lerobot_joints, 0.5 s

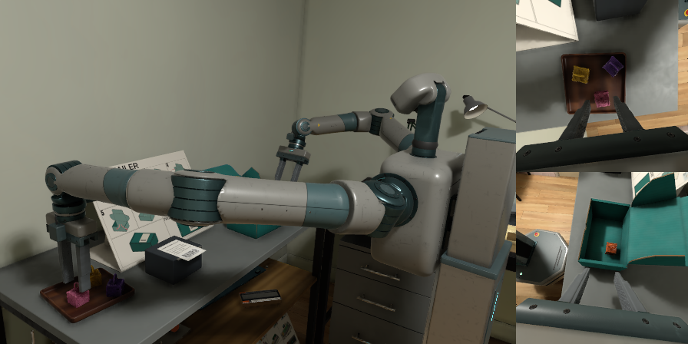R joints 110 44 -108 102 -60 63 -41, 605 -144 893, -1 43 -90, 100 2 0, 59. L joints 112 64 -121 57 -76 86 -93, 604 701 844, 0 0 -100, -99 -12 0, 55. Torso joints 541. Camera -251 1096 1369, 60 -75 -27, -77 -63 5
{"right_j1.pos": 109.7, "right_j2.pos": 43.8, "right_j3.pos": -107.6, "right_j4.pos": 101.7, "right_j5.pos": -60.3, "right_j6.pos": 63.3, "right_j7.pos": -41.2, "right_grip.pos": 46, "left_j1.pos": 112.4, "left_j2.pos": 63.8, "left_j3.pos": -121.5, "left_j4.pos": 57.2, "left_j5.pos": -75.6, "left_j6.pos": 86.0, "left_j7.pos": -93.1, "left_grip.pos": 43, "t1.pos": 540.8}

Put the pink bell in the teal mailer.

{"right_j1.pos": 109.7, "right_j2.pos": 43.8, "right_j3.pos": -107.6, "right_j4.pos": 101.8, "right_j5.pos": -60.3, "right_j6.pos": 63.3, "right_j7.pos": -41.2, "right_grip.pos": 46, "left_j1.pos": 109.1, "left_j2.pos": 64.3, "left_j3.pos": -121.1, "left_j4.pos": 57.8, "left_j5.pos": -75.4, "left_j6.pos": 82.8, "left_j7.pos": -93.2, "left_grip.pos": 43, "t1.pos": 540.8}
